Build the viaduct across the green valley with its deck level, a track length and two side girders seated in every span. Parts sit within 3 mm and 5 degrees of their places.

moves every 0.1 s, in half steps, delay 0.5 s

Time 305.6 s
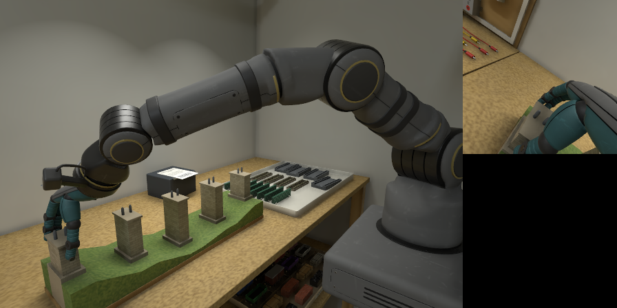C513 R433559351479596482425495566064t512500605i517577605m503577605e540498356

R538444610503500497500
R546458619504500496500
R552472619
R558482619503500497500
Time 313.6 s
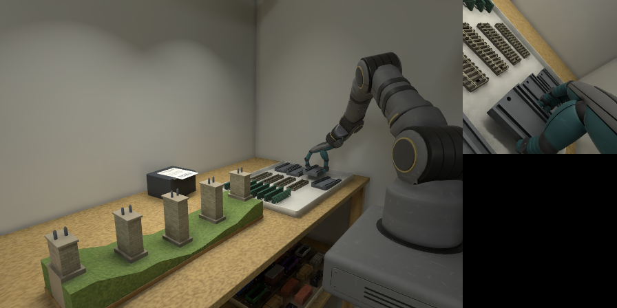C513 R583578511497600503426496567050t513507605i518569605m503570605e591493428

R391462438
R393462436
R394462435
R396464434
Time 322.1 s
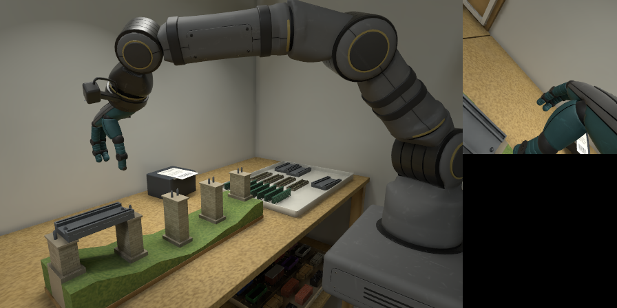C513 R447532379499600503425498566064t513501605i518577605m503578606e547487362

R568514612
R571516609499500499500
R574520607
R576522604
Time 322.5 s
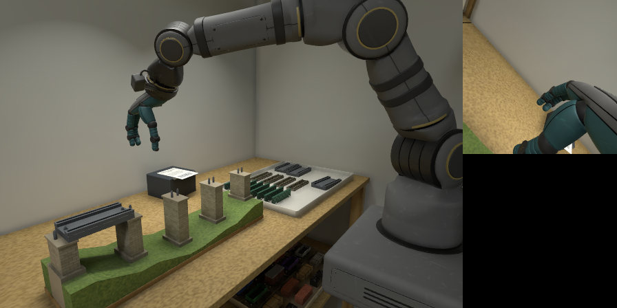C513 R456530400500600502425498566064t513501605i518577605m503578606e555479369

R579524601499502499500
R581524600
R584528597
R585530596499500499500
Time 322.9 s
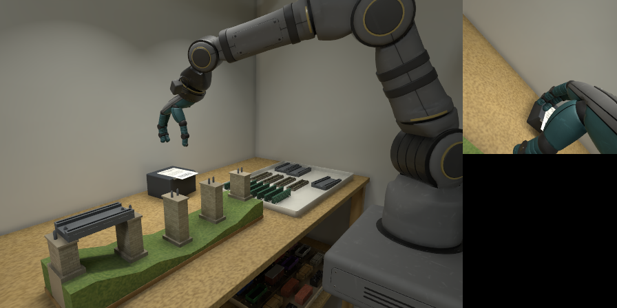C513 R468532421500600501425499566064t513501605i518577605m503578606e562474376

R587532591
R588532590
R591532587
R592534586499500499500
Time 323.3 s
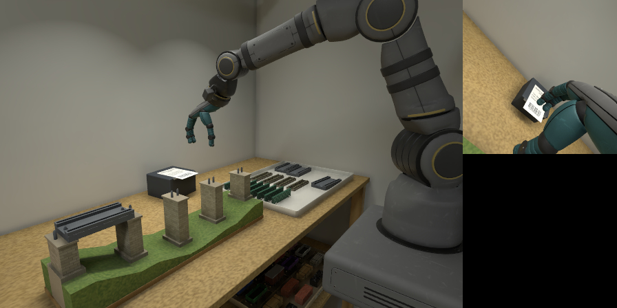C513 R483537439501600500425500566064t513501605i518577605m503578606e568472382

R593536583
R594538582499500499500
R595538580
R597538579
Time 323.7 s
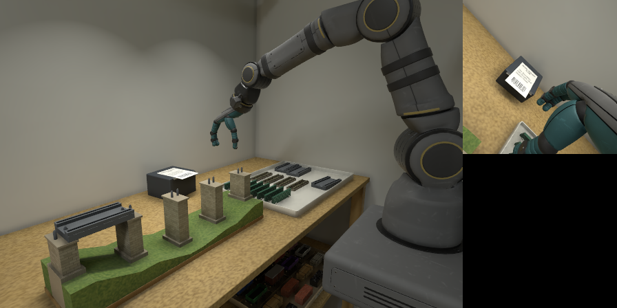C513 R499542456501600500425501566064t513501605i518577605m503578606e571471387

R598540575499500499500
R598540575e504522551
R599540572
R599540572
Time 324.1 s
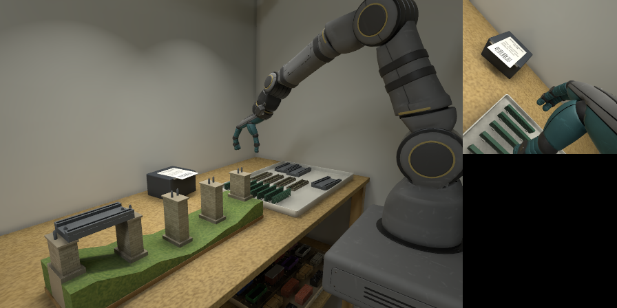C513 R516549471502600499425502566064t513501605i518577605m503578606e573473394

R600542571
R600542571
R600544571
R599544569
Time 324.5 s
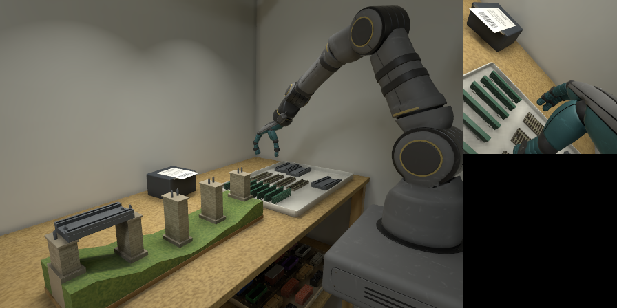C513 R534556485502600498425503566064t513501605i518577605m503578606e575476403

R592542565
R583540562
R566534553
R554528545
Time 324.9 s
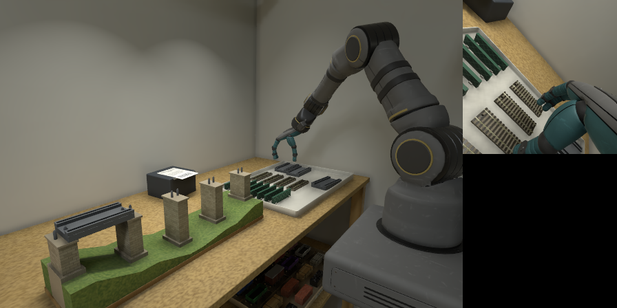C513 R553564498502600498425503566064t513501605i518577605m503578606e578482414

R537520534
R528516526
R514508515
R506504506
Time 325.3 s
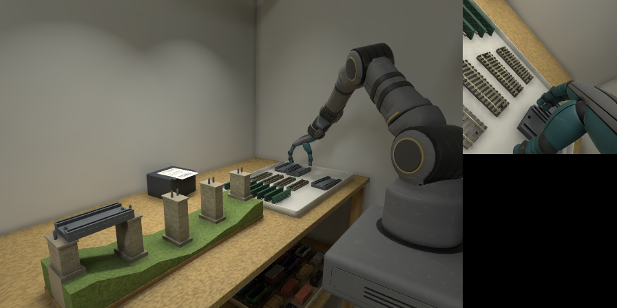C513 R570572510502600498425503566064t513501605i518577605m503578606e584491426

R499500501499500499500
R500500500
hold
hold
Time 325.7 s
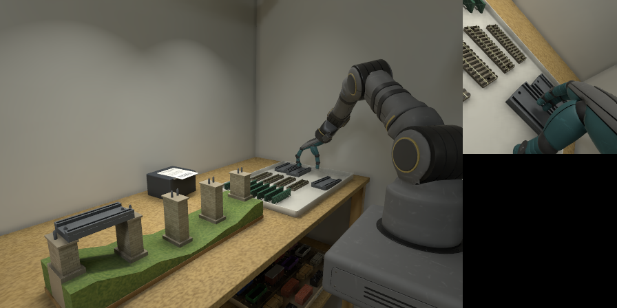C513 R578576517502600498425503566064t513501605i518577605m503578606e588499432

hold
hold
R497500500
R497500497
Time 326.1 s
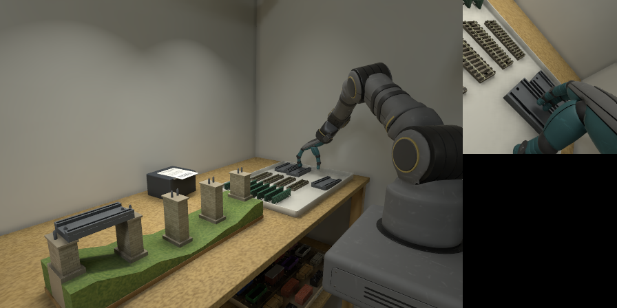C513 R579577518503600497425504566064t513501605i518577605m503578606e588500433

hold
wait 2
R499506501
R499514501
R500518500
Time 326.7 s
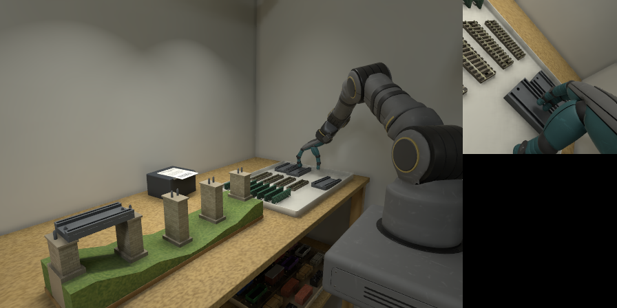C513 R579577518503600497425504566064t513501605i518577605m503578606e588500433

R500518500
R500514500
R500508500
R503504497
R507502493
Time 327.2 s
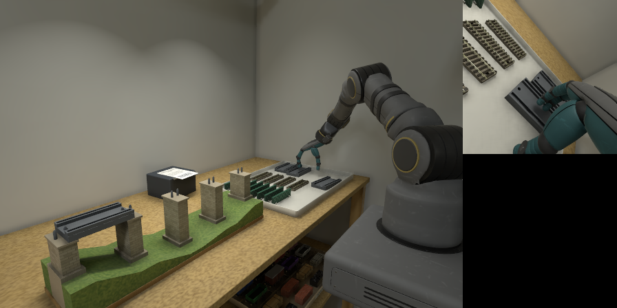C513 R579578518503600497425504566064t513501605i518577605m503578606e588501433

R510500490m500499500
R513500488
R513500488
R513500488
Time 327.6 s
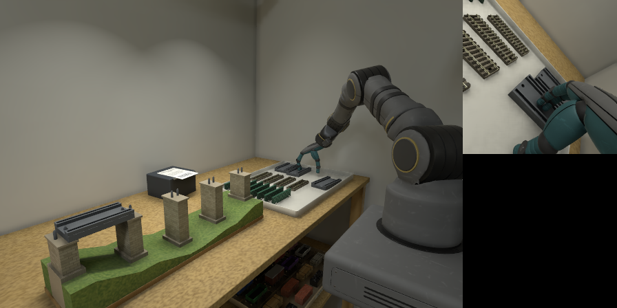C513 R579581518503600497425504566064t513501605i518577605m503578606e588502433

R509492492500500500500
R504484496m500498500
R500478500m500499500
R499478501
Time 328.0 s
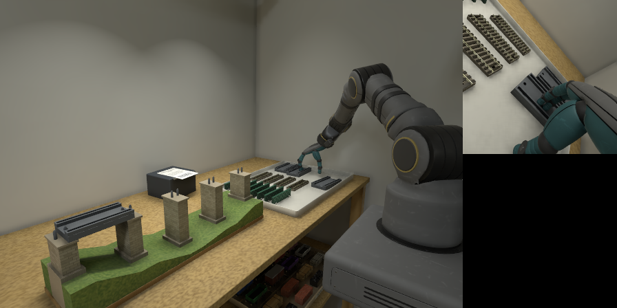C513 R580581517503600498425504566064t513501605i518578605m503578605e589500433

R488480511501500501500m500501500
R477486522504500504500
R467494532506500506500
R464502534506500506500
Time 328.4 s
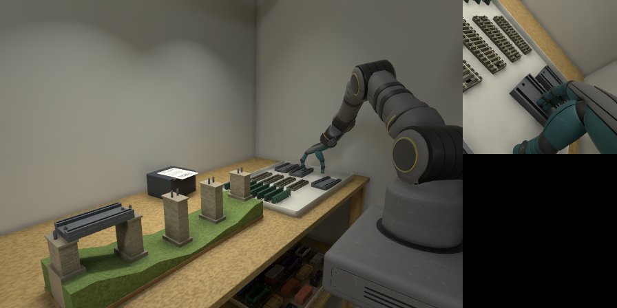C513 R582580515503600498425503566064t513501605i518578605m503577605e590498432

R468504530506500506500
R475506523
R485502514503500503500
hold
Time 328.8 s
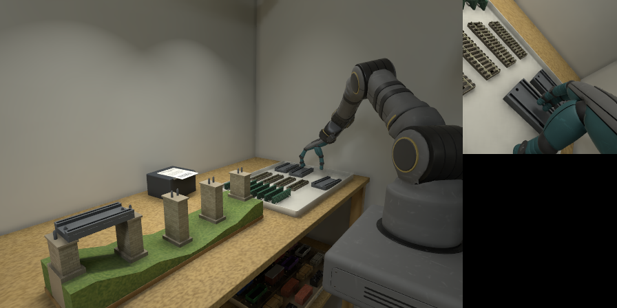C513 R580576517502600499425502566064t513501605i518578605m503577605e589498431

hold
hold
R500508500500498500500
R499516501500494500500
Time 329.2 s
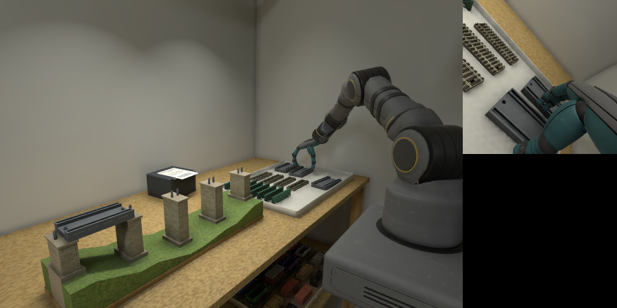C513 R575577522498600502425498566064t513501605i518578605m503578605e589503434

R499522501
R499520499
R499518499
R499516499
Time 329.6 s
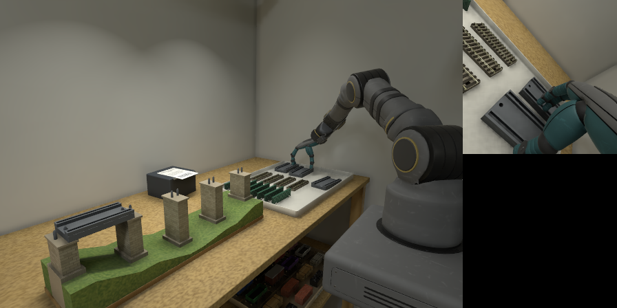C513 R574577523498600502425497566064t513501605i518578605m503578605e589504434

R500512500e494508503
R500508500
hold
hold
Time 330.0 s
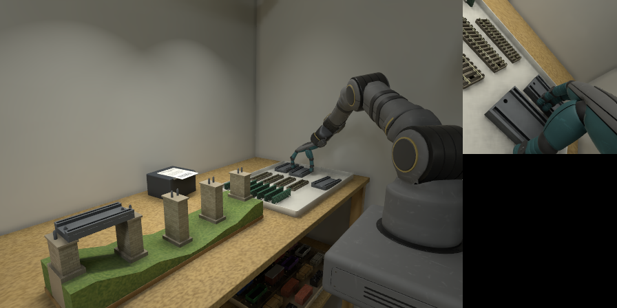C513 R574581523498600502423497564064t513501605i518578605m503578605e589506435

hold
Rt500502500i500497500m500497500
Rt500504500i500495500m500495500
Rt500504500i500495500m500495500
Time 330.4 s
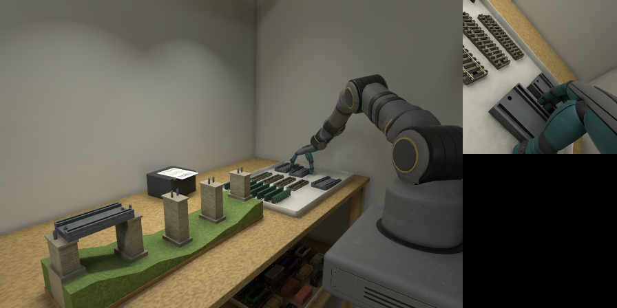C513 R574583523498600502423497564064t513501605i518578605m503578605e588507436

Rt499504500i500495500m500495500
Rt499504500i500495500m500495500
Rt500501500i500495500m500495500
Rt500505500i500497500m500499500
Rt501517499i500492499m500496499
Rt502527496i499486498m500493498
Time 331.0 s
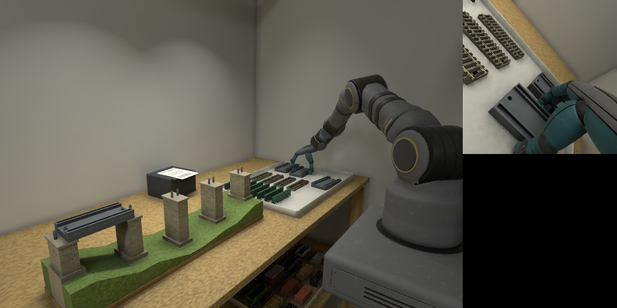C513 R574583523498600502423497564057t513504605i518573605m503574605e588507436

Rt502529495i499483498m500491498
R499496501t502529495i499481497m500489498
R500482500i500480497
R497466497
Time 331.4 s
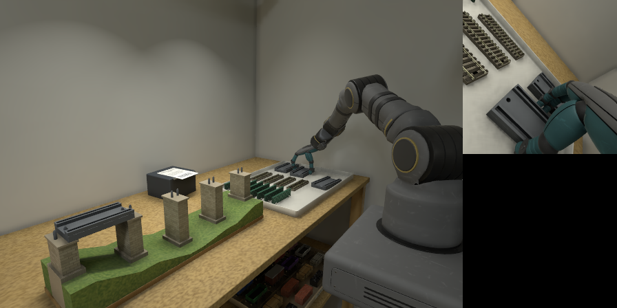C513 R574583523498600502423497564053t513504605i518570605m503570606e588507436

R482456481i500481497
R460454464
R435454446
R417452436
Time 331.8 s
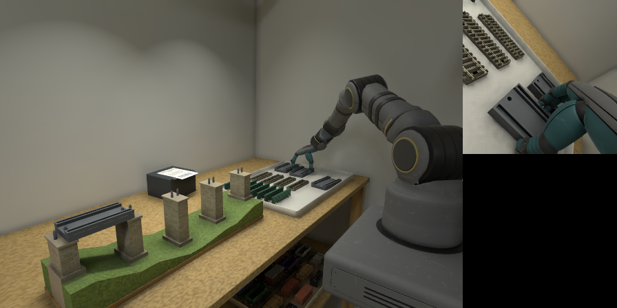C513 R574583523498600502423497564050t513507605i517570605m503570605e588507436

R407454431
R401456431
R401458431
R401460431
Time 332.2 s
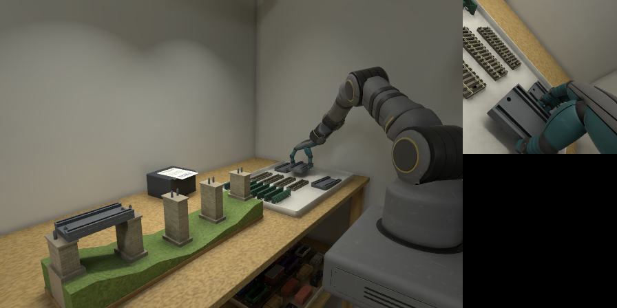C513 R571576520498600502424497564050t513507605i518569605m503570605e587501433

R403462429
R401466428
R403466427
R406466424
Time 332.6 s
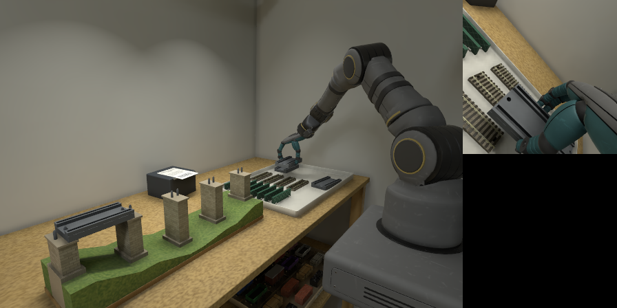C513 R554568508497600502424497564050t513507605i518569605m503570605e580488422

R407468420500502500500
R409470416
R412472413
R416472411
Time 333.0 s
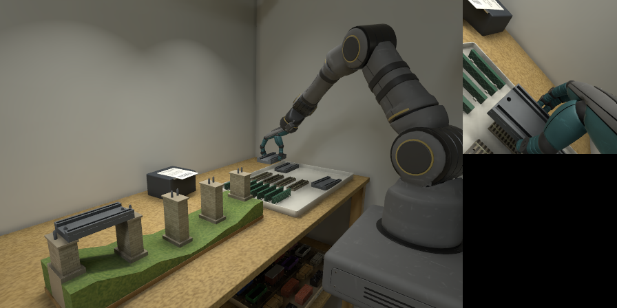C513 R536561495498600502424497564050t513507605i518569605m503570605e575481412

R419474409t501529494
R421476404
R423478402
R429480399e490492446
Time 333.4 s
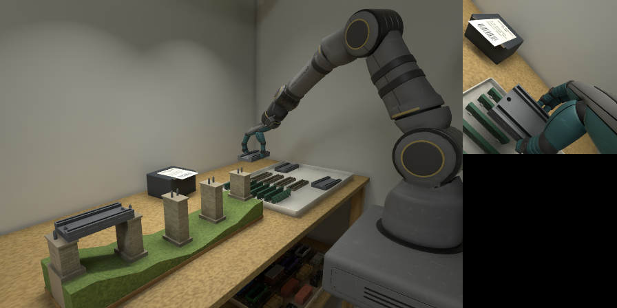C513 R519555481498600502424497565050t513507605i518569605m503570605e572476401

R432480396
R435480394
R438484391500502500500
R441486388
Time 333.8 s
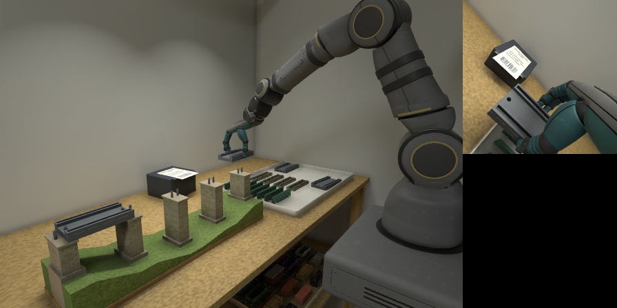C513 R503551464498600503424497565050t513507605i518570605m503570605e570473391

R442488387
R446490385
R449494385
R451496384
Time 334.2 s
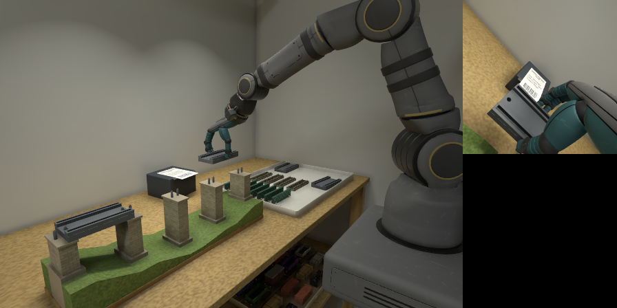C513 R491547445498600502424497565050t513507604i518570605m503570605e569472382

R452500386
R454502387
R458506394
R459510404
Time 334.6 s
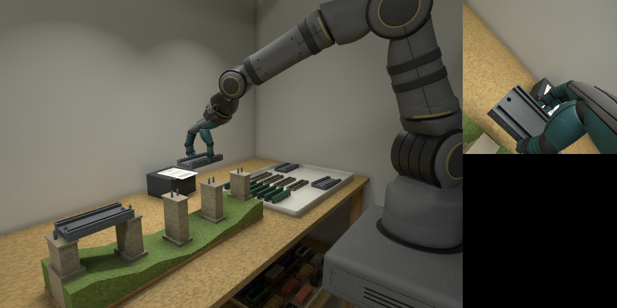C513 R480545424498600503425497566050t513507604i518570605m503570605e568472374

R464512421499500501500
R468512437e476524463
R474510455e478522471
R480508470
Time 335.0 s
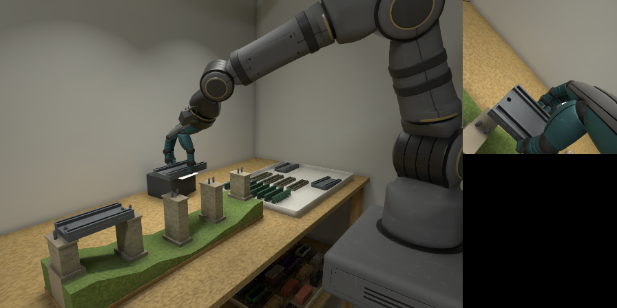C513 R471545403498600503425496566050t513507604i518570605m503570605e565474366

R489504486
R496502496
hold
hold
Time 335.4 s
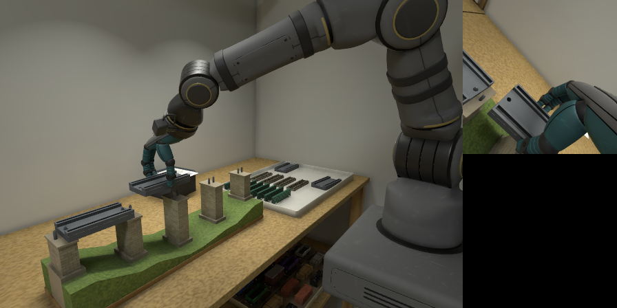C513 R463547387497600502425497566050t513507604i518570605m503570605e560478359

hold
hold
hold
R501496504
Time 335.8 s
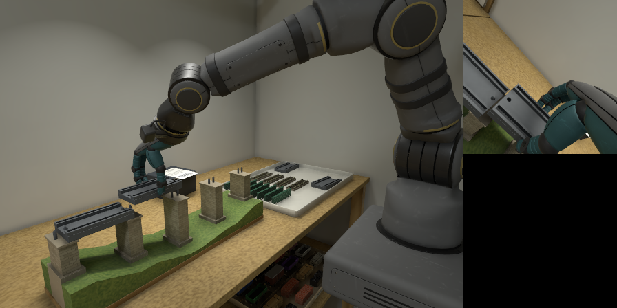C513 R461548383497600502425496566050t513507604i518570605m503570605e558480356

R503496506
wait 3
R500504500497502500500
R500508500497504500500
R500508500
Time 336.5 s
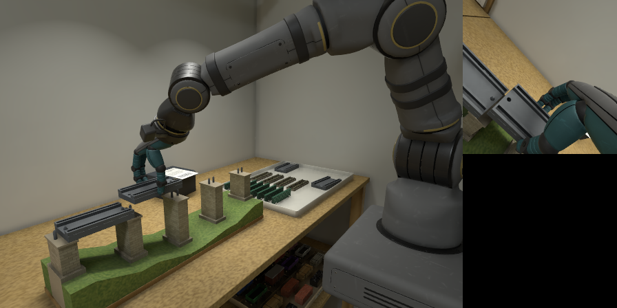C513 R461548383497600502425496566050t513507604i518570605m503570605e558480356

R501508501
R501506501
R501506501
R501506501
R501508501
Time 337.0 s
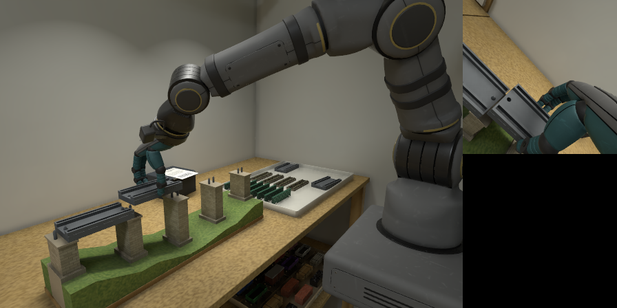C513 R461549383497600501426497567050t513507604i518570605m503570605e558480356

R500510503
R500514503
R500516503
R501514501
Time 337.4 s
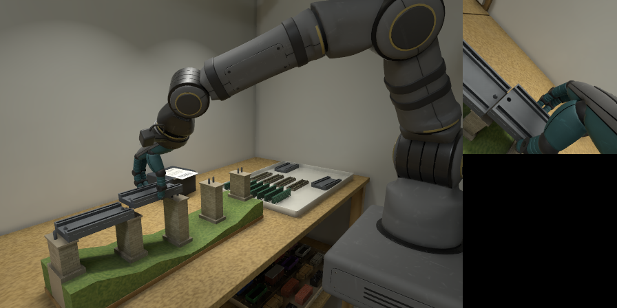C513 R461550382497600501426497567050t513507604i518570605m503570605e558481356

R501508501
hold
hold
Rt501522497i499486498m501492499
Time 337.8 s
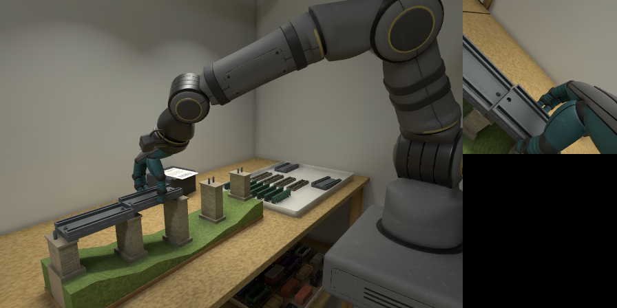C513 R461553382497600501426497567050t512507604i518569605m503570605e557481355

Rt500508500i500495500m500497500
Rt500499500i500501500m500501500
R500500503t500499500i500501500
Rt500499500i500502500m500502500
Rt500499500i500502500m500502500
Rt500495500i500506500m500506500
hold
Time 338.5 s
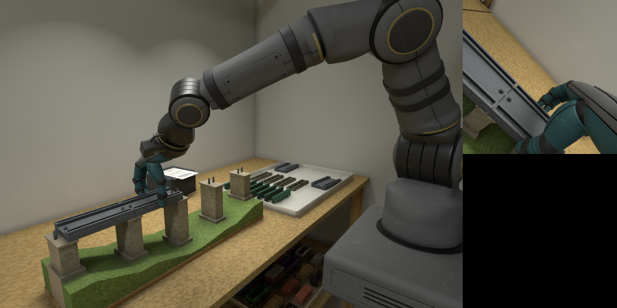C513 R461554382497600501426497567052t512506604i518570605m503570605e556482355

Rt500497500
hold
R501496501t500501500
R501480501
R501460504
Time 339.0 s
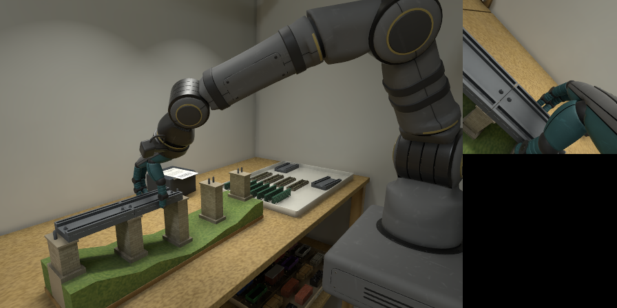C513 R461554382497600501426497567061t512502604i518575605m503575605e556482355

R501436513
R502420526
R506412552497502500500
R511418578
R517432602499502499500
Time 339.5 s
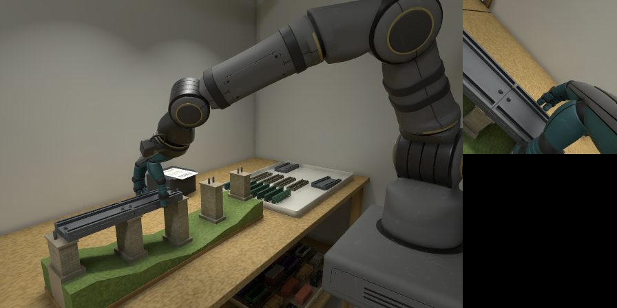C513 R461553382497600501426497567064t512500604i518577605m503578605e557482355

R527448615
R536464623500502500500
R545476626500504500500
R553488623
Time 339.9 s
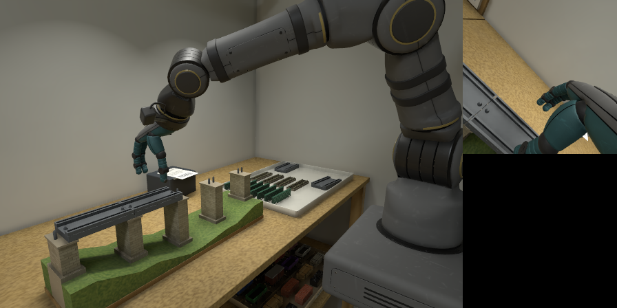C513 R461540386497600501426497567064t512501604i518577605m503578605e560478359

R560498619500504497500
R569506614
R575512608499502499500
R584518603499504499500
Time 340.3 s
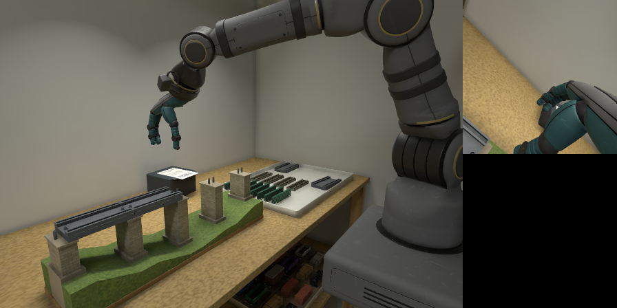C513 R465530406498600500427498568064t512501604i518577605m503578605e562475368

R589522597
R594526590499504499500
R600530585
R604534575500504497500
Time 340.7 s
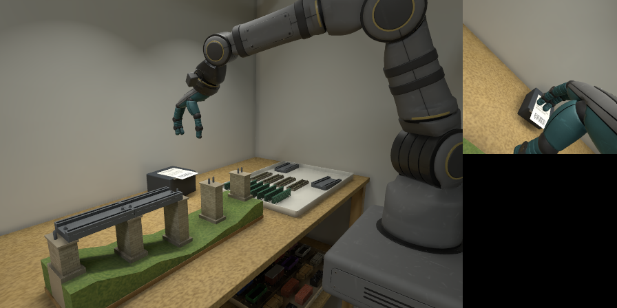C513 R476529428499600500428499570064t512501604i518577605m503578605e566473375

R607536569
R610538561500504497500
R613540558
R615542551499504499500
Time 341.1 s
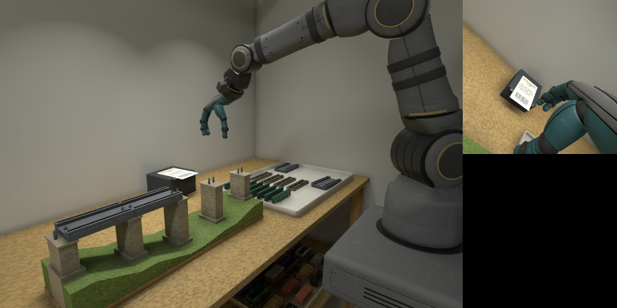C513 R492533446499600499430500571064t512501604i518577605m503578605e572471381

R616544547
R618546540499502499500
R619548536499502499500
R619550533500502497500
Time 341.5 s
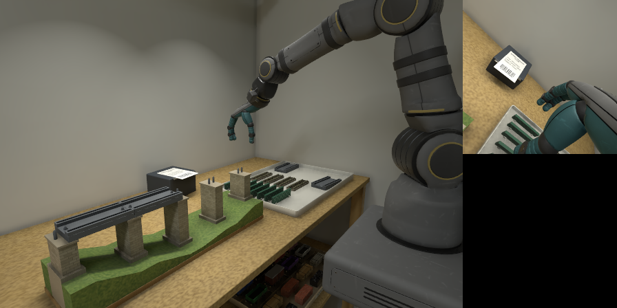C513 R512539459500600499431501572064t512501604i518577605m503578605e578469384

R619550530500502497500
R618552526500502497500
R618554523499502499500
R618556523499502499500e482514545
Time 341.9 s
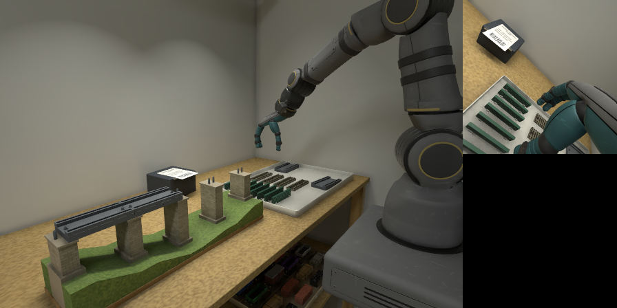C513 R533547467500600498433502574064t512501604i518577605m503578605e583469386

R615556523e479520556
R607556523
R598554522
R580548523
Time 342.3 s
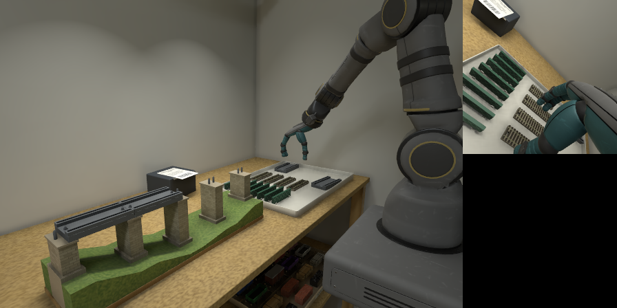C513 R555557472501600498434502575064t512501604i518577605m503578605e584469389

R564542522
R543534520
R531524515
R515514510
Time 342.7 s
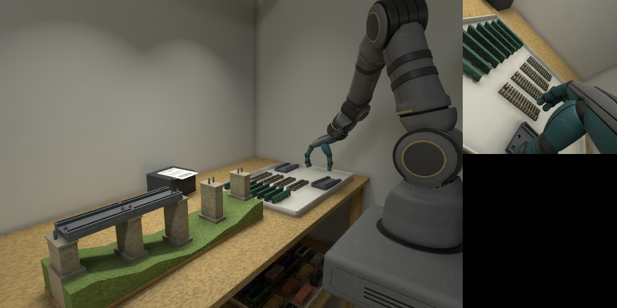C513 R577567476501600497435503576064t512501604i518577605m503578605e580473399

hold
hold
hold
hold
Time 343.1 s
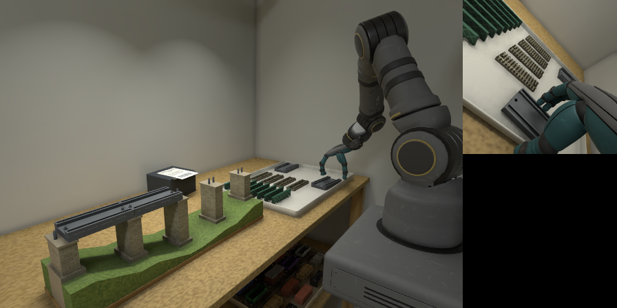C513 R590575480502600497434503575064t512501604i518577605m503578605e580478410

hold
R499500499
hold
R499500499
hold
